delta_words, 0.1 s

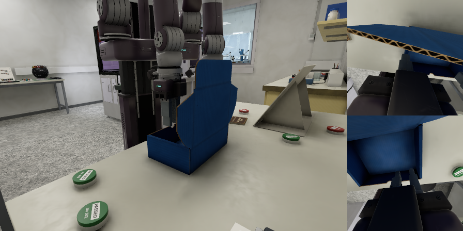R -10 164 510, 0 100 0, -60 0 -80, 24. L 134 168 640, 0 100 0, -65 0 -76, 0. Base. Camera 283, 0 28 96, 100 2 0

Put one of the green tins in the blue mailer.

R left 51 near 26 ccw 1 open 12 L right 23 up 11 away 38 cw 5 open 1 B500500500
